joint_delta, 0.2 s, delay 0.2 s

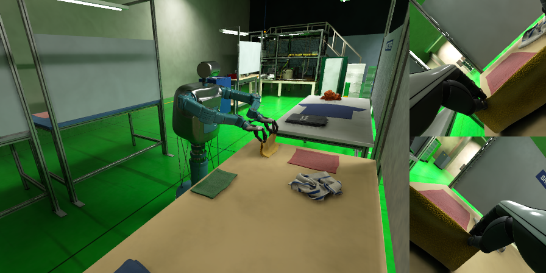R joints 94 29 -106 108 10 -76 102, 611 -91 903, 48 0 -88, 88 0 48, 0, tips 16 36 124, 21 51 126, 7 51 124. L joints 84 35 -95 110 5 -74 92, 612 113 901, 48 -1 -87, -87 0 -48, 0, tips 15 -37 125, 21 -52 126, 4 -52 125. Torso joints 247. Base. Camera 1079 -1410 1435, -55 77 -34, 82 57 -3

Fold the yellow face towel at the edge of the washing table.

R443505471561401426546500t505539479i497473485m498489494 L439517471565394444544500t505459478i497528485m501513493
